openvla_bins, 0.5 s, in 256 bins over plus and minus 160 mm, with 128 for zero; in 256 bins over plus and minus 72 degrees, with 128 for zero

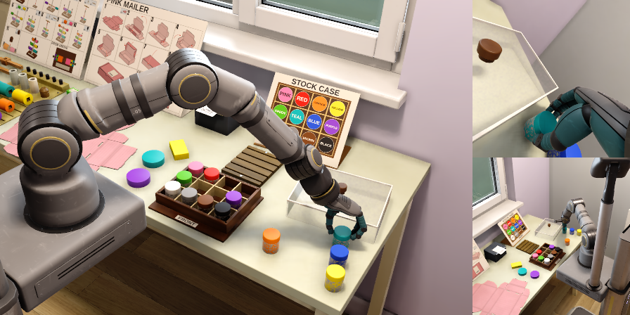R 241 167 1233, -2 81 58, 99 11 -11, 36, tips 13 14 105, 18 63 106, 3 62 106. Base. Camera 894, 2 -81 -58

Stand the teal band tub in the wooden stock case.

112 84 106 128 126 127 58 129 135 126 128 124 127 129 127 127 128 128 128
